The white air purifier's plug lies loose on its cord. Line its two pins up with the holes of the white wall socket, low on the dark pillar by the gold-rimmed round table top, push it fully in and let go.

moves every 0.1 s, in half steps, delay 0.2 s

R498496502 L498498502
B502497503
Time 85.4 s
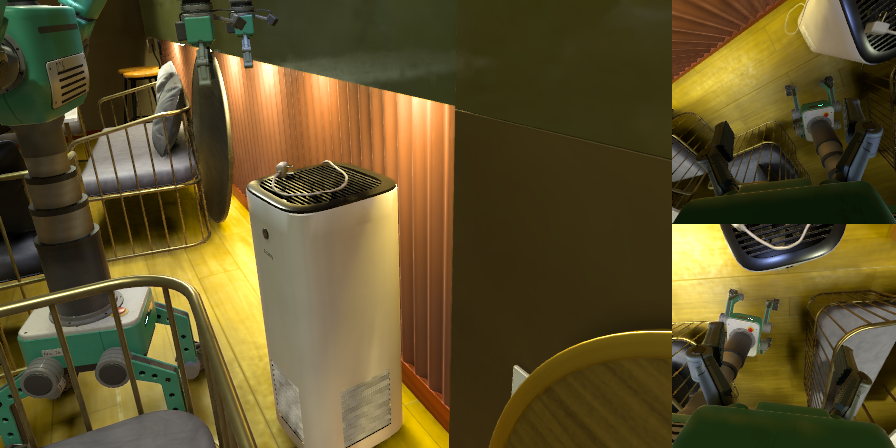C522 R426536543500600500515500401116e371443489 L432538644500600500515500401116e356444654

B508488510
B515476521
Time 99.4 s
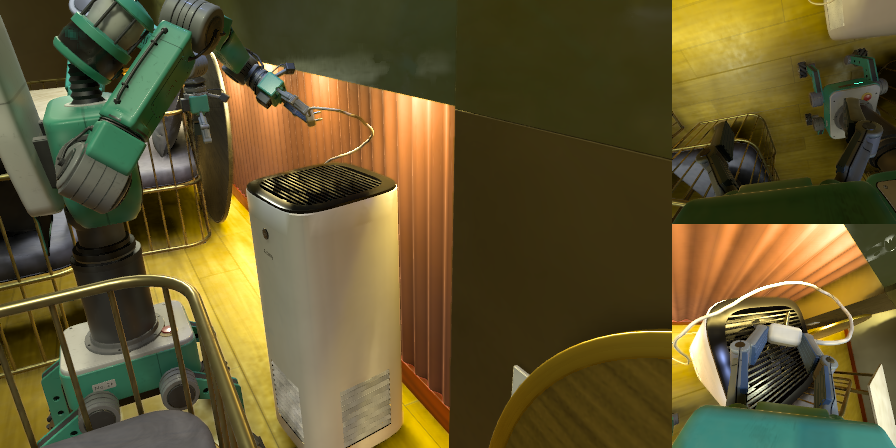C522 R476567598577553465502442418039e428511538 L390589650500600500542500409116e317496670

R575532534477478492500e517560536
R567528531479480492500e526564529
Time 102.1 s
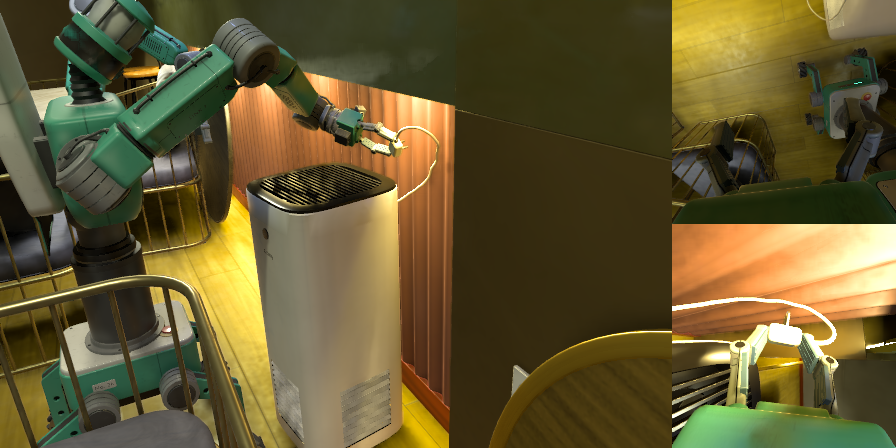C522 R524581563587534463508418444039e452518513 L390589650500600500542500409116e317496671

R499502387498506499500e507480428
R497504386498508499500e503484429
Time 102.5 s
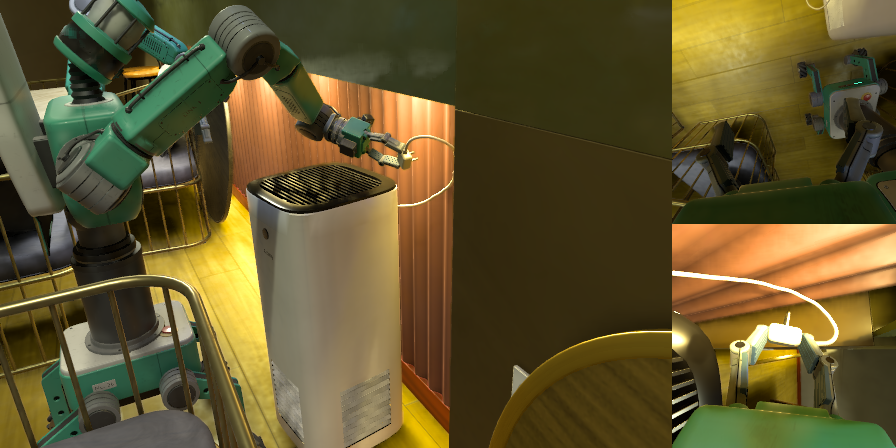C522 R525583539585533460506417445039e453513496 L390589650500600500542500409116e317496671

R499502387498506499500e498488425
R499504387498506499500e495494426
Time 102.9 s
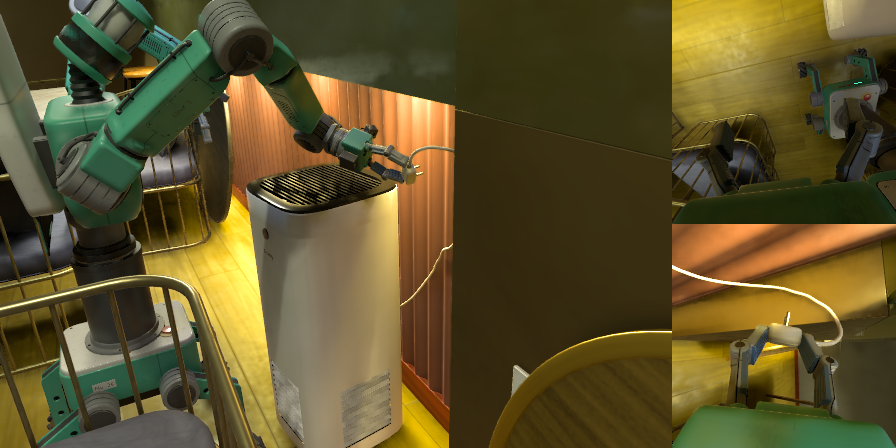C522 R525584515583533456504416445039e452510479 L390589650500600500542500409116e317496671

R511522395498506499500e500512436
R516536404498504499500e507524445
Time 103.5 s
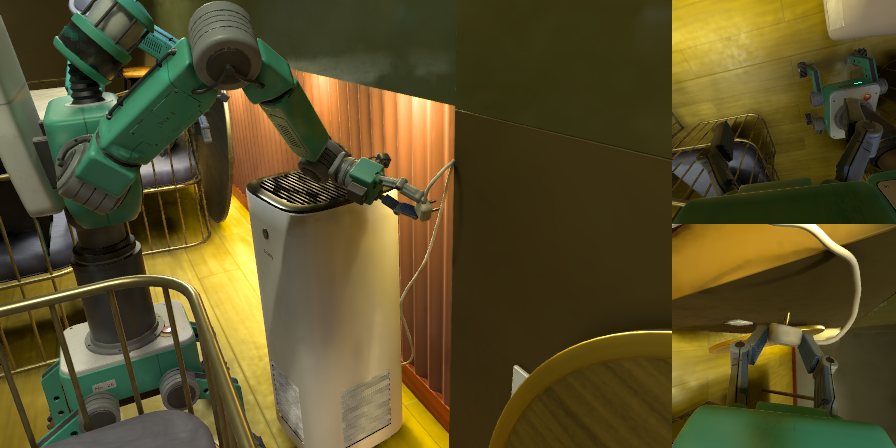C522 R529594484582531452501415447039e453516461 L390589650500600500542500409116e317496671

R529578432484494498500
R525582439477492498500
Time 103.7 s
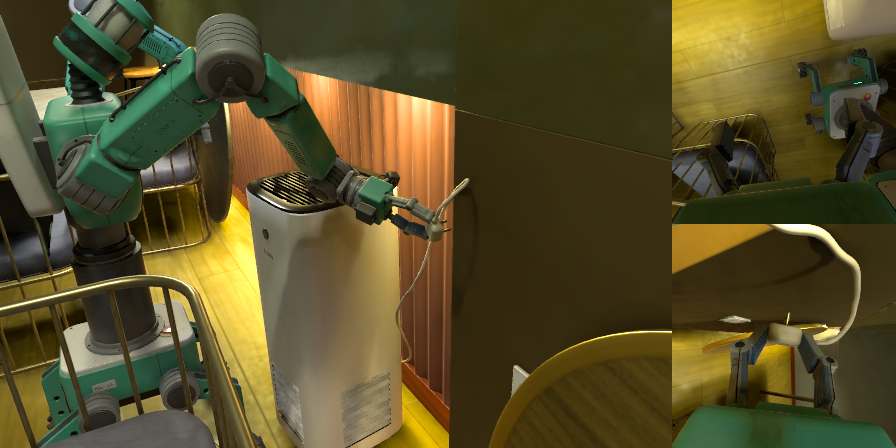C522 R533602475582530451501414450039e456521459 L390589650500600500542500409116e317496671

R522586444472490496500
R520590450468490495500
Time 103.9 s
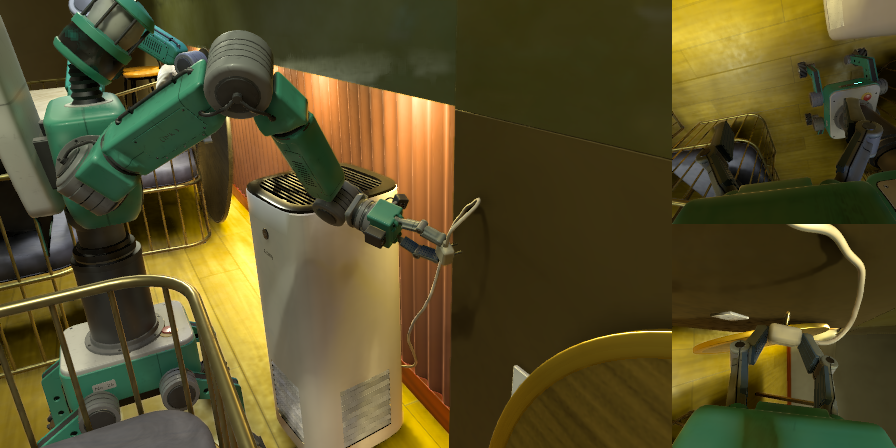C522 R536611468583526451502410456039e460528459 L390589650500600500542500409116e317496671

R520592452465488496500e546592561
R516588457465488496500e542592590
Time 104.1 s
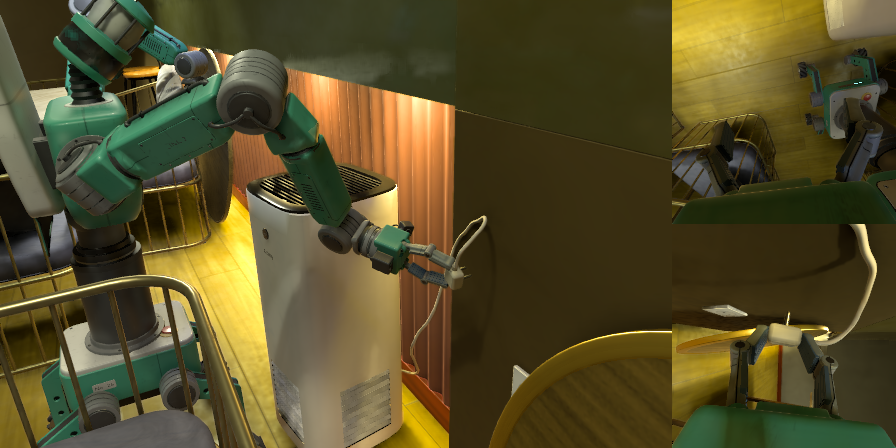C522 R539620462586519452502406466039e465537463 L390589650500600500542500409116e317496671

R514578462467490497500e533594602
R513564471474492497500e521592593
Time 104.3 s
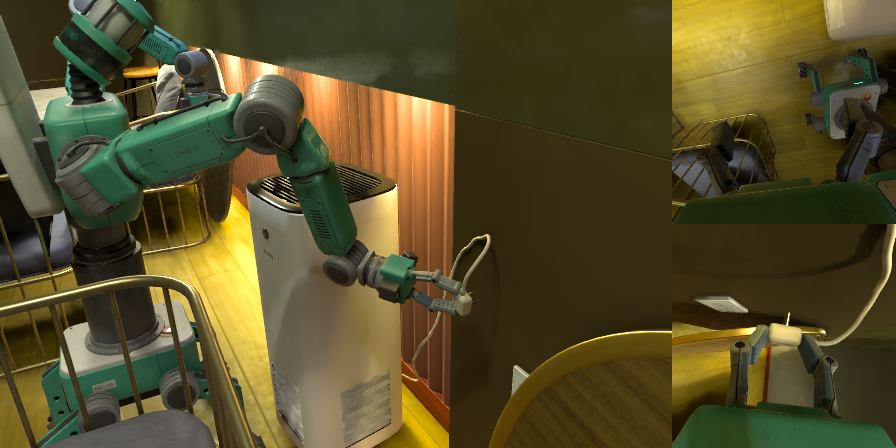C522 R541631457588512454501402478039e469547472 L390589650500600500542500409116e317496671

R511552476479494499500e511586574
R506536483485496499500e504564548
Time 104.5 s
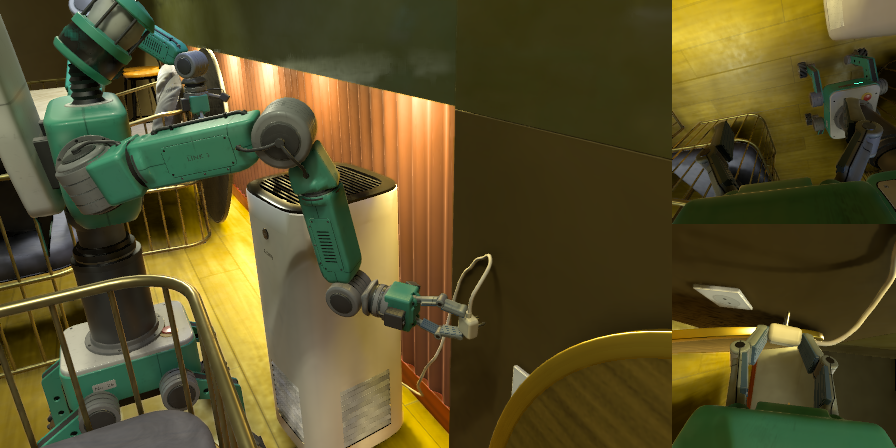C522 R543639453590505456501400490039e472557481 L390589650500600500542500409116e317496671

R504522489490498498500e501548526
R502508494494500498500e501526515
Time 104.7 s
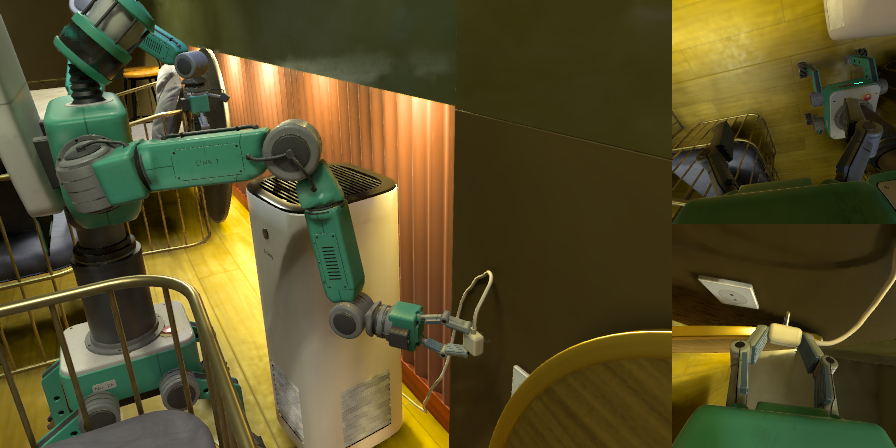C522 R544645450591502458501400497039e472564487 L390589650500600500542500409116e317496671

hold
hold
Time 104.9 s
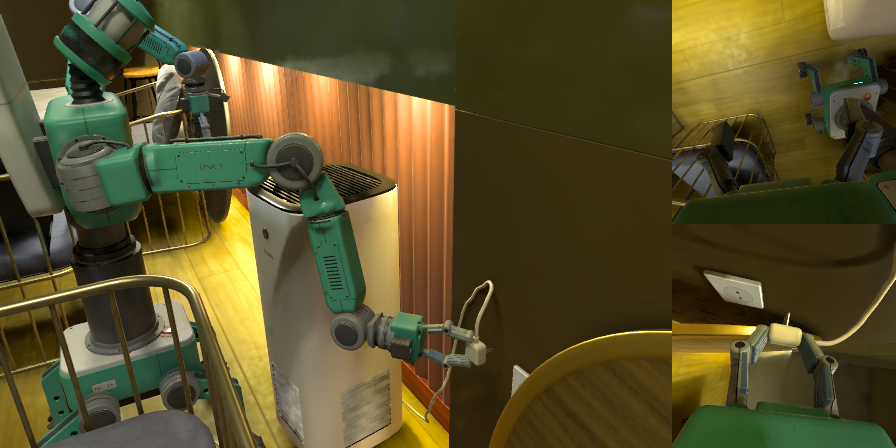C522 R545647449591500459500400500039e472567488 L390589650500600500542500409116e317496671

hold
hold
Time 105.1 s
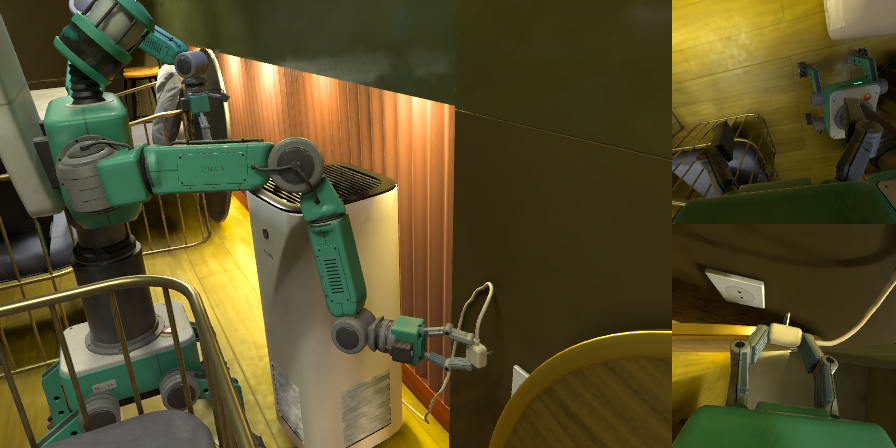C522 R545647449591500459500400500039e472567488 L390589650500600500542500409116e317496671

hold
hold
R499494502
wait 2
R497496501
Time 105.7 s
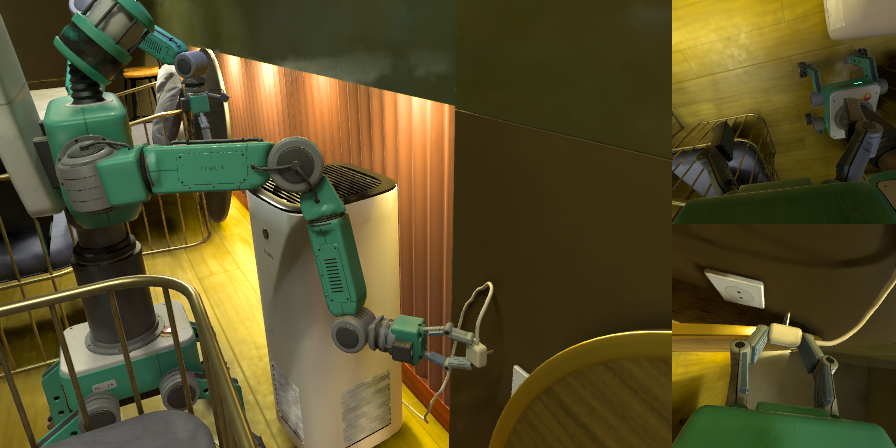C522 R545647449591500459500400500039e472567488 L390589650500600500542500409116e317496671

hold
R503502499e499512508
R510514497e498528518
R517528495e497546520
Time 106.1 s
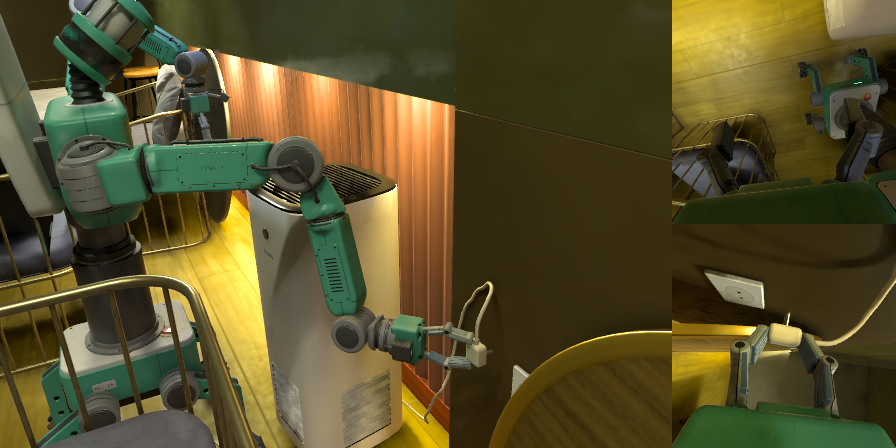C522 R545647450591500459500400500039e472568489 L390589650500600500542500409116e317496671

R522536493500502500500
R525546490
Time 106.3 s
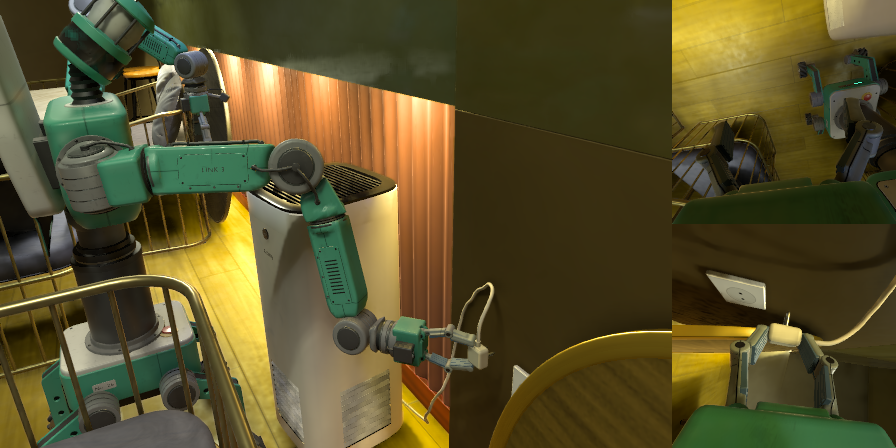C522 R546649449591499459500400500039e472572491 L390589650500600500542500409116e317496671

R531552490500502500500
R531554486
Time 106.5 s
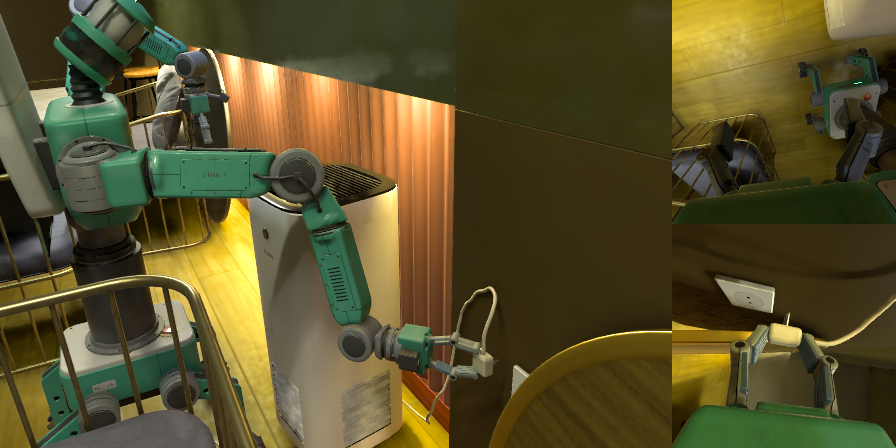C522 R549654448591499458499400501039e472578491 L390589650500600500542500409116e317497671

R528544482499502502500
R522528480
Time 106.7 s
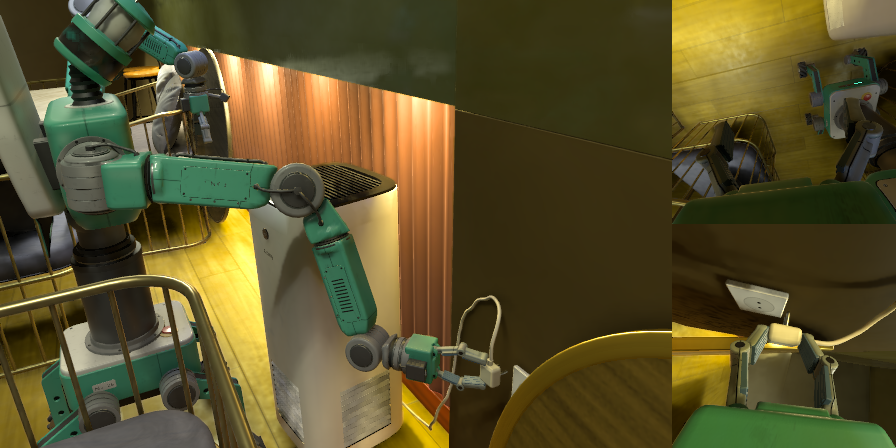C522 R553661447590499457499400501039e471587489 L390589650500600500542500409116e317497671

R516516478500502500500
R510508478
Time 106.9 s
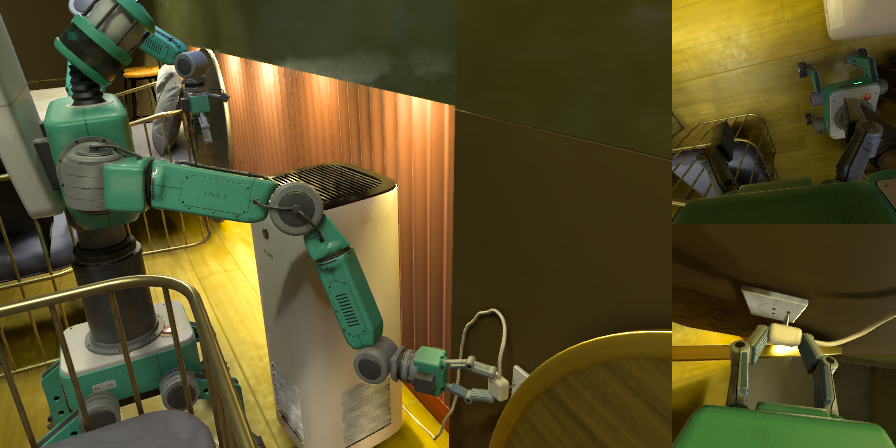C522 R556666445590500457500400501039e469592487 L390589650500600500542500409116e317497671

R506502483
R503498491
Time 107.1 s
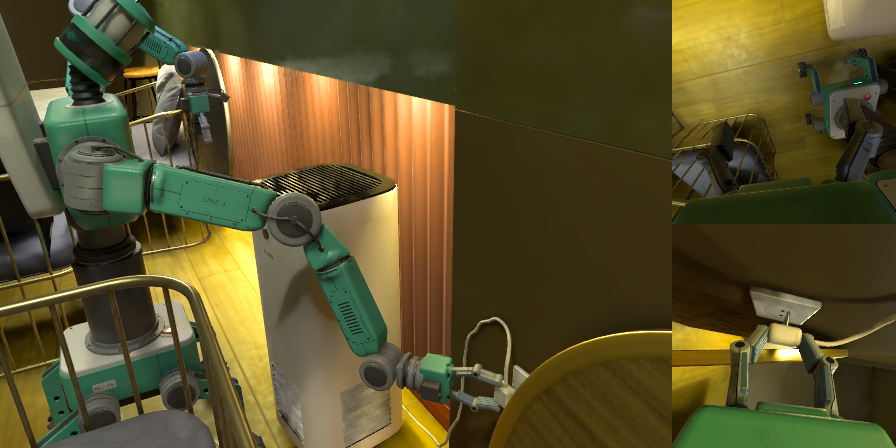C522 R557667443590499456500400501039e469595485 L390589650500600500542500409116e317497671

hold
R498496499 L497498501
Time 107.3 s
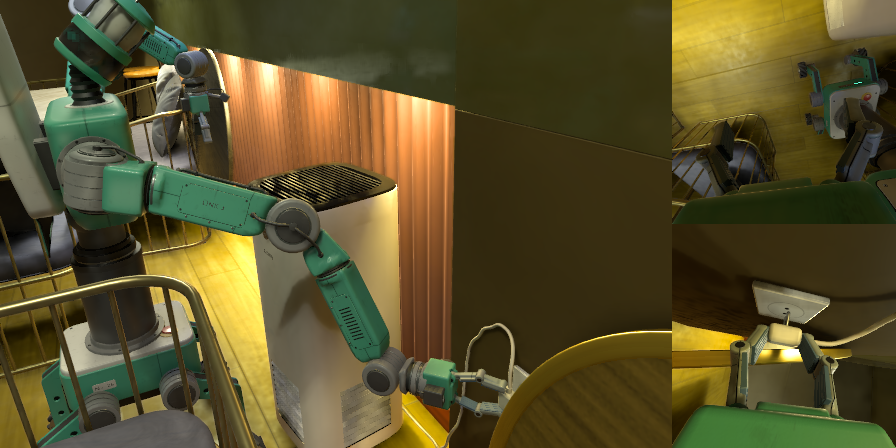C522 R558668441590499456500400501039e468596484 L390589650500600500542500409116e317497671

hold
hold
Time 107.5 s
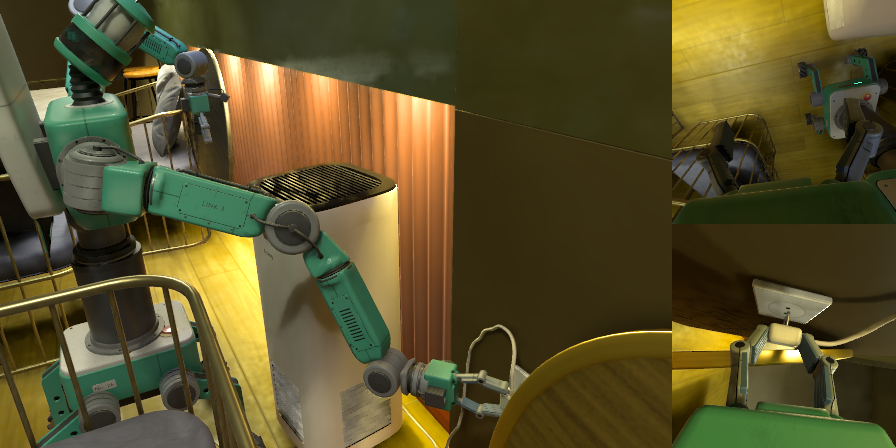C522 R558668441590499456500400501039e468596484 L390589650500600500542500409116e317497671

hold
R500496500
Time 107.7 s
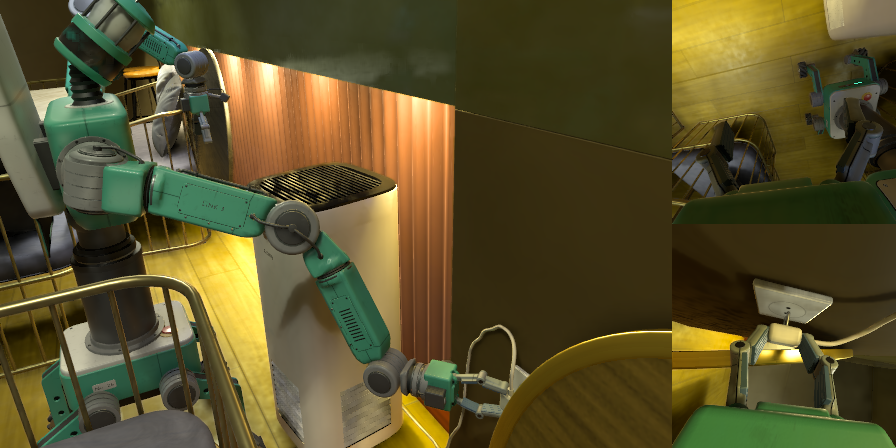C522 R558668441590499456500400501039e468596484 L390589650500600500542500409116e317497671

R503496499
R501496496
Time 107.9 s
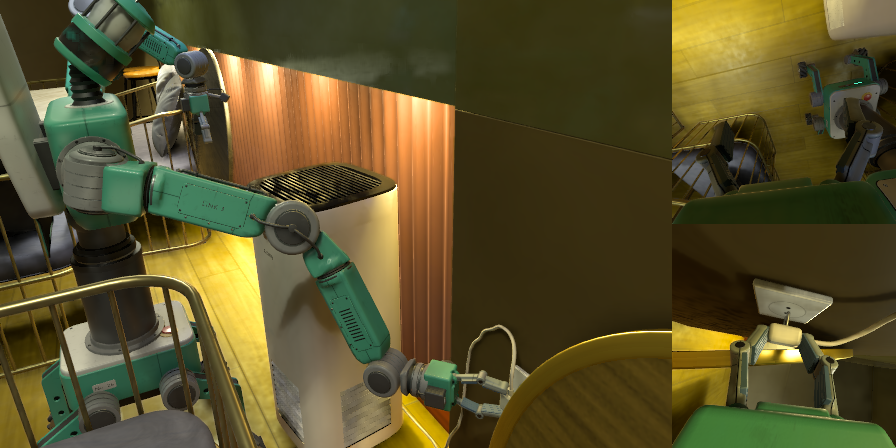C522 R558668441590499456500400501039e468596484 L390589650500600500542500409116e317497671

R501496496
R503496499
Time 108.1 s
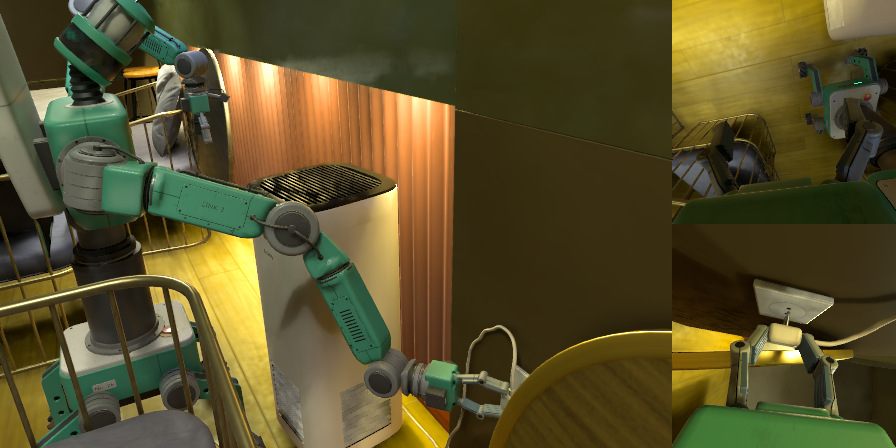C522 R559668440590499456500400501039e468597484 L390589650500600500542500409116e317497671

R508496503
R509496505
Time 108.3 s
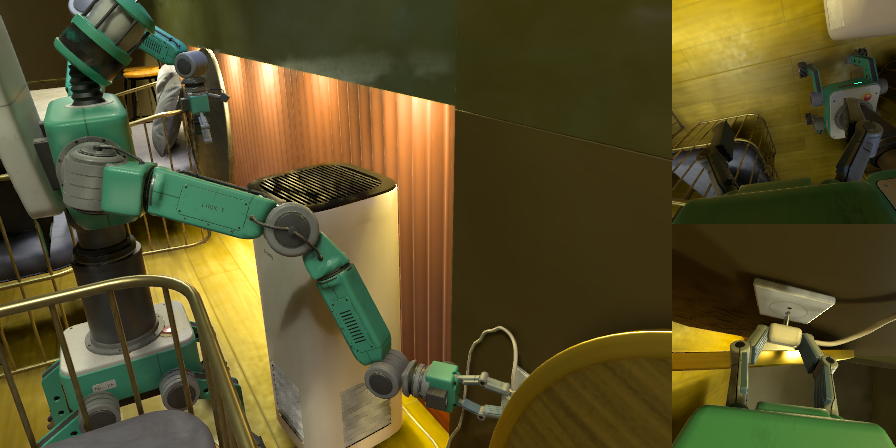C522 R559668440590499456500400501039e468597483 L390589650500600500542500409116e317497671

R509494505
R509494505
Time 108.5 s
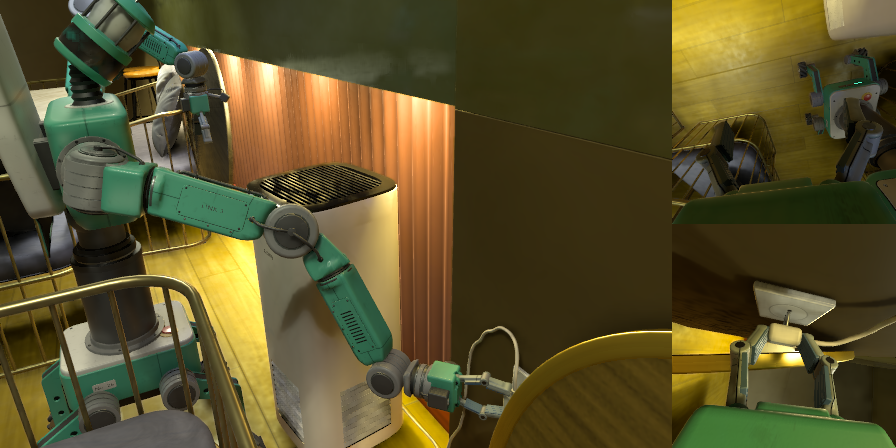C522 R560668441590499456500400501039e468598483 L390589650500600500542500409116e317497671

R511496506
R509496505
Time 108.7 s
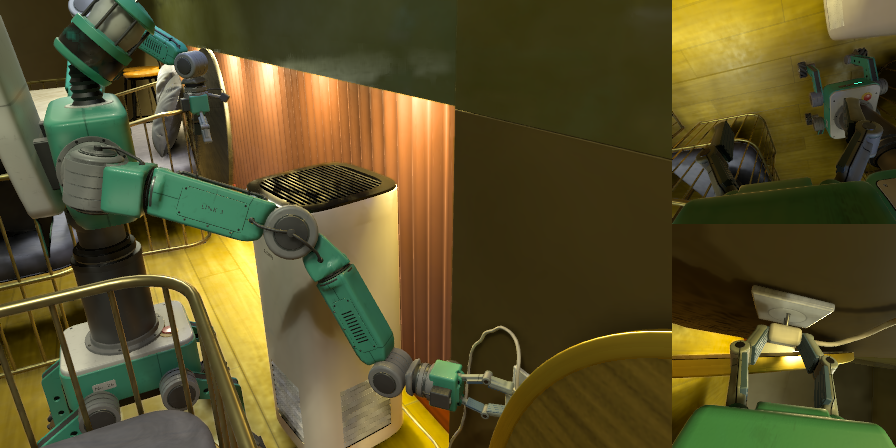C522 R561668441590499456500400501039e467599483 L390589650500600500542500409116e317497671

R511496506
R514496507
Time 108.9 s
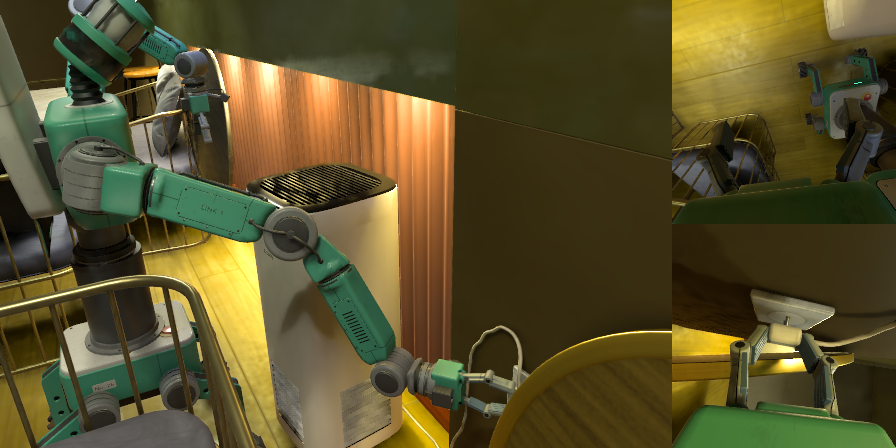C522 R562668441590499456499400501039e467599483 L390589650500600500542500409116e317497671

R514496507
R514496507
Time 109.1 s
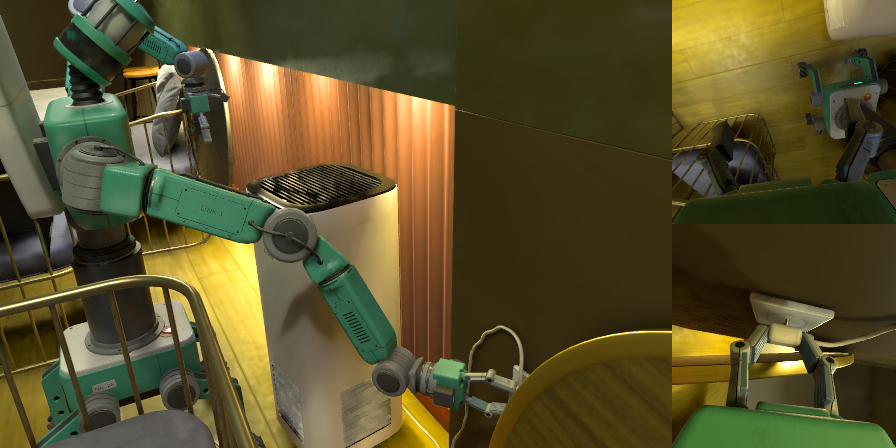C522 R563668442590499456499400501039e467600483 L390589650500600500542500409116e317497671

R516496508
R518496509
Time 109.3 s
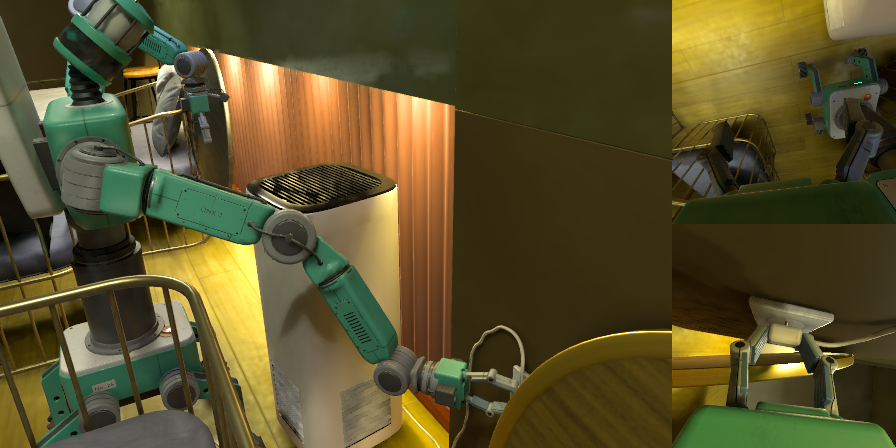C522 R563668442589499455499400501039e466601483 L390589650500600500542500409116e317497671

R522496510
R522496510
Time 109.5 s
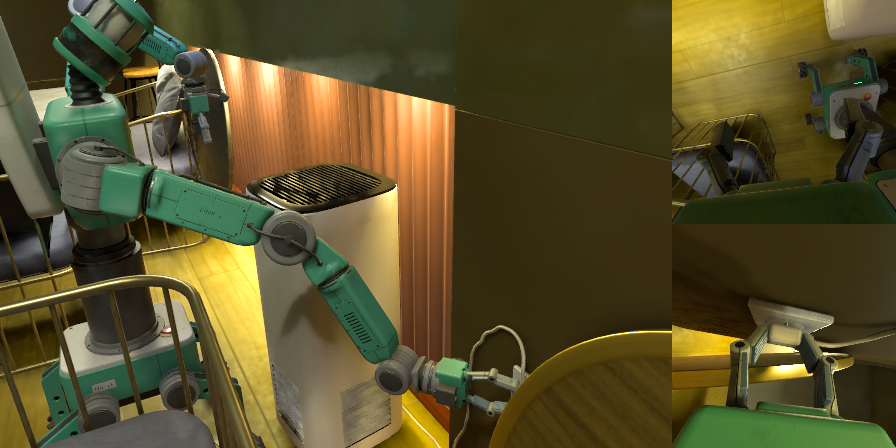C522 R564668443589499455499400501039e466602483 L389589650500600500542500409116e317497671

R526496511
R529496513
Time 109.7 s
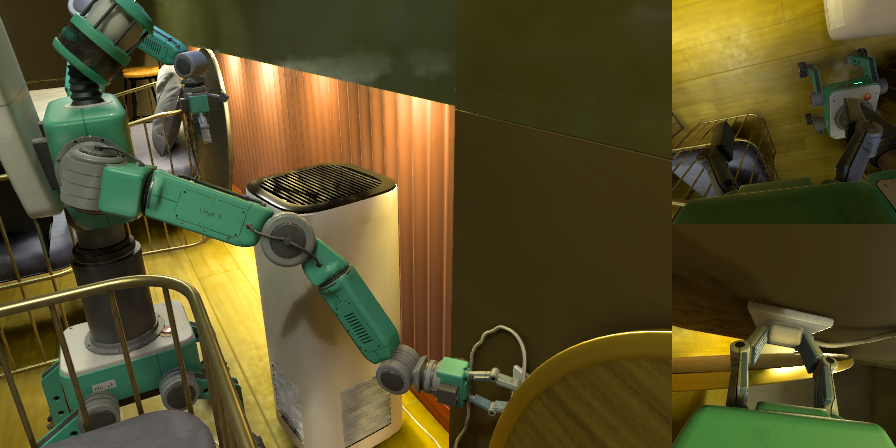C522 R564668443589499455499400501039e466602483 L389589650500600500542500409116e317497671

R501500498500500500500
R501498498502498501500
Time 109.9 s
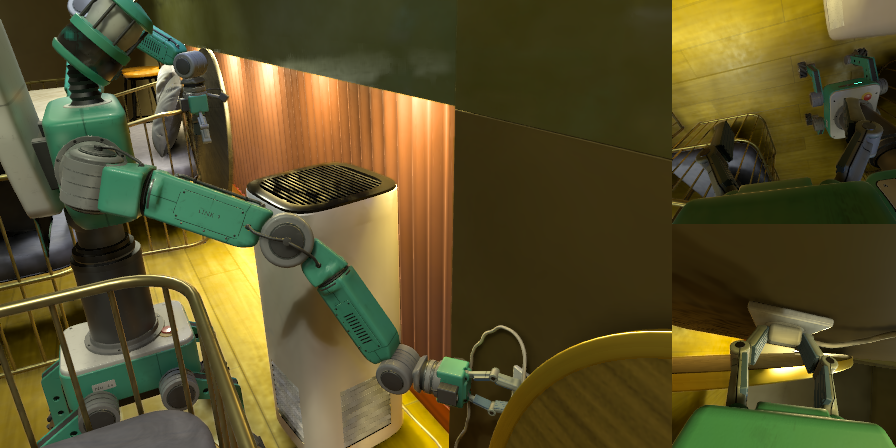C522 R564668443589499455500400502039e466603483 L389589650500600500542500409116e317497671

hold
hold
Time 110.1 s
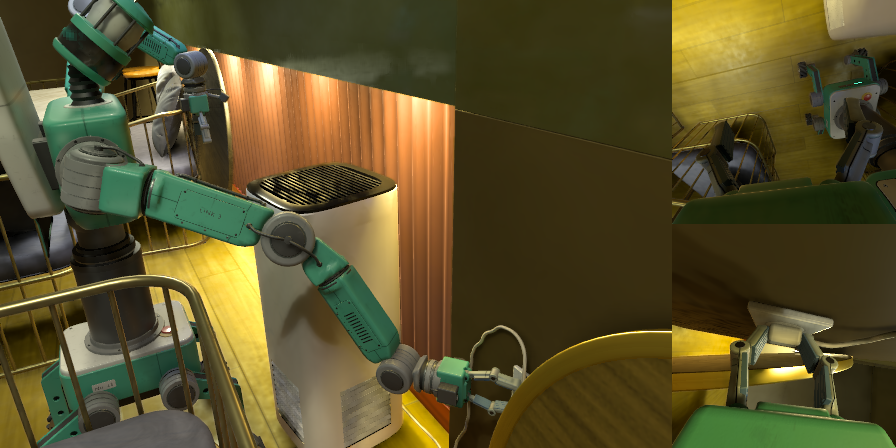C522 R564668443589499455500400501039e467601483 L390589650500600500542500409116e317497671

hold
hold
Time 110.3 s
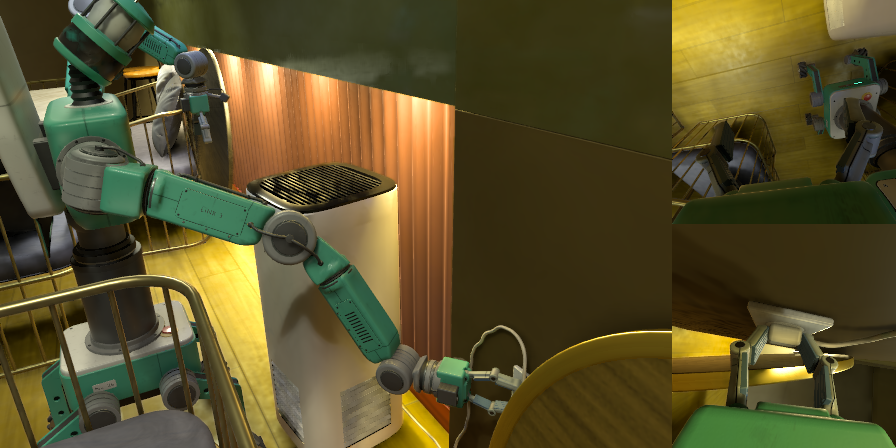C522 R564668443589499455500400501039e467601483 L390589650500600500542500409116e317497671

R502496501500498500500
hold
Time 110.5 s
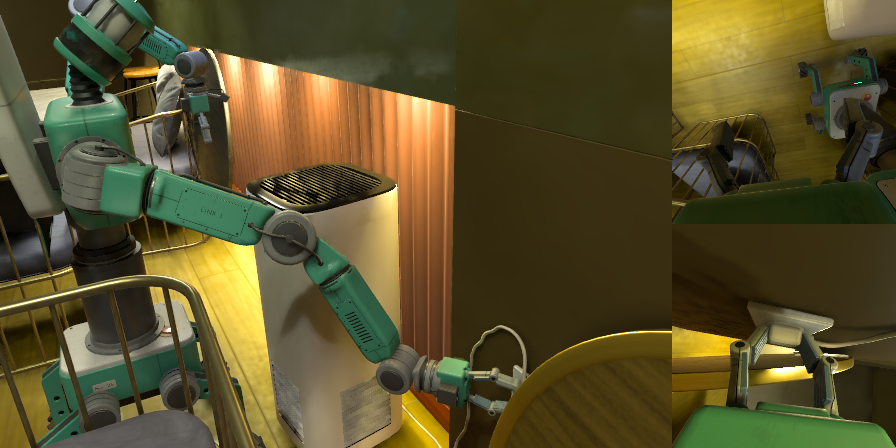C522 R564668443589499455500400501039e467601483 L390589650500600500542500409116e317497671

R500496500
hold
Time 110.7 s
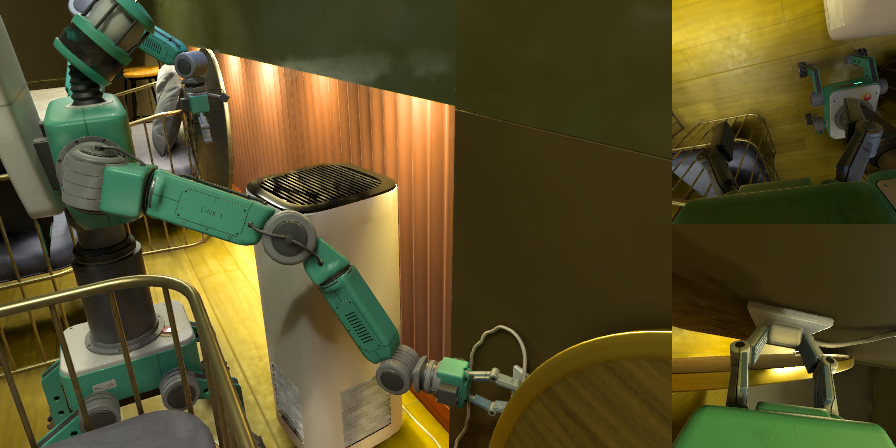C522 R564668443590499456499400501039e467601483 L390589650500600500542500409116e317497671

hold
R500496500500498500520
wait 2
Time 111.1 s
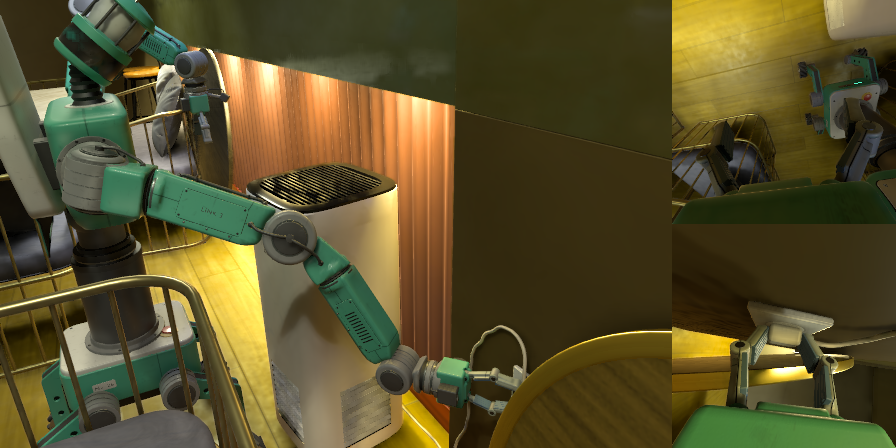C522 R564668442590499456499400501039e467601483 L390589650500600500542500409116e317497671

hold
hold
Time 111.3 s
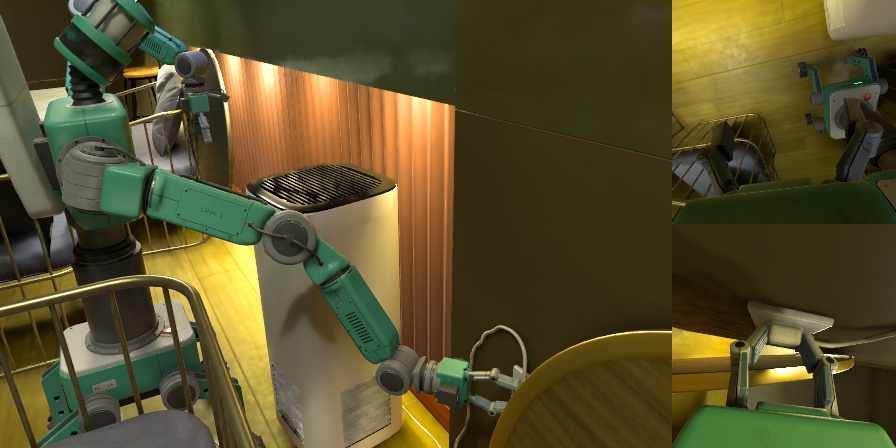C522 R564668443590499456499400501047e467601483 L390589650500600500542500409116e317497671

hold
hold
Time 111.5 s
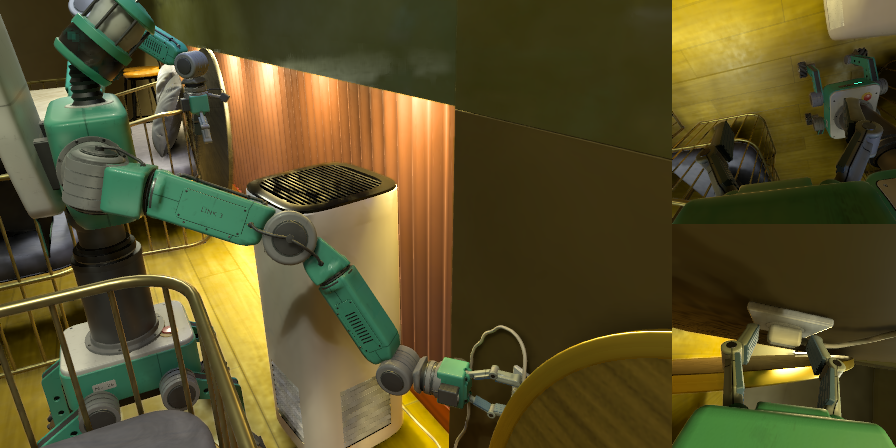C522 R564668442590499457500400501060e466601483 L390589650500600500542500409116e317497671

hold
R492496504
R484496509
R469496514
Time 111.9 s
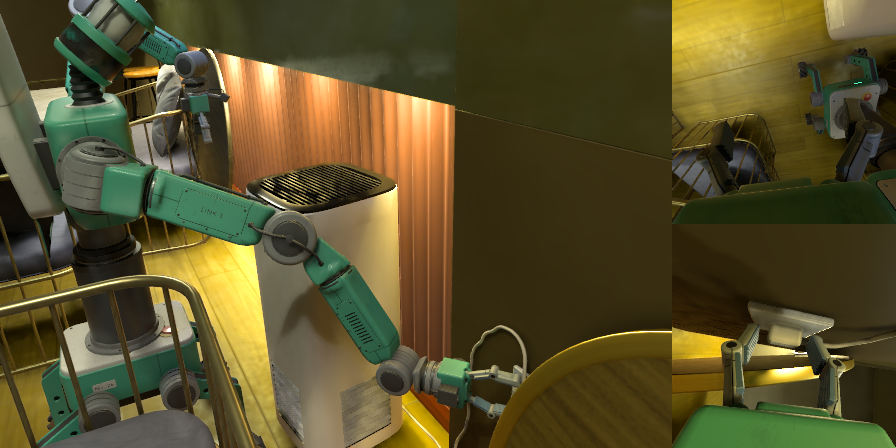C522 R564668442590499457500400501060e467601483 L390589650500600500542500409116e317497671

R456494520
R439496522
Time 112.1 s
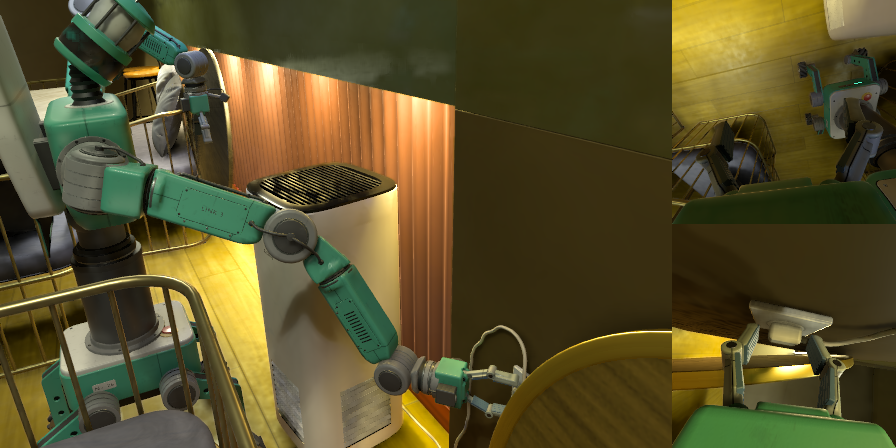C522 R562668444590499457500400501060e467598485 L390589650500600500542500409116e317497671

R424496521
R420496520
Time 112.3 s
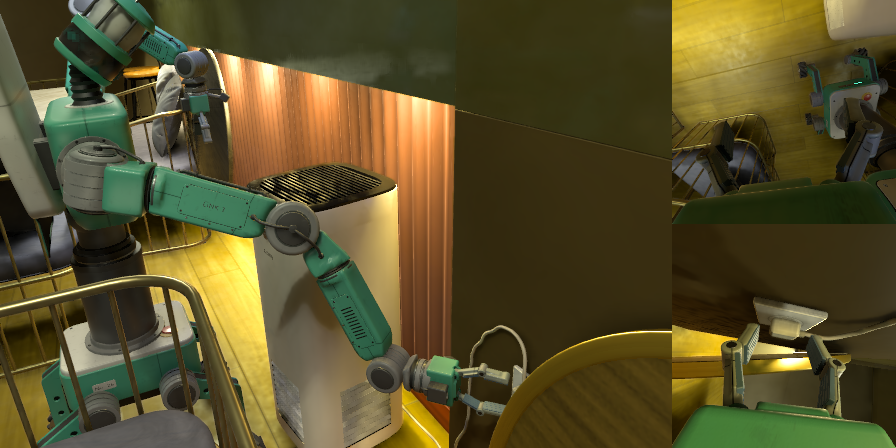C522 R557668446590500457500400501060e469594489 L390589650500600500542500409116e317497671

R425496518
R440496512e502484511
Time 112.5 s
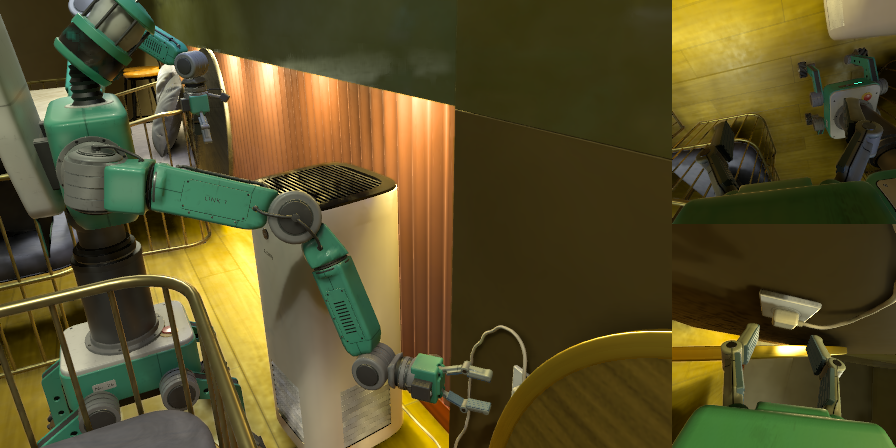C522 R548668448590500457500400501060e469591492 L390589650500600500542500409116e317497671

R454496509
R471496504
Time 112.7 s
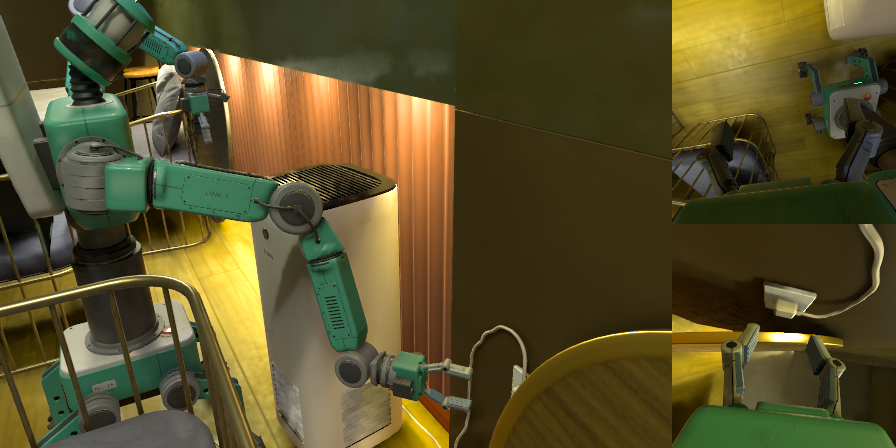C522 R541668450590500457500400501060e470589494 L390589650500600500542500409116e317497671

R486498503
hold
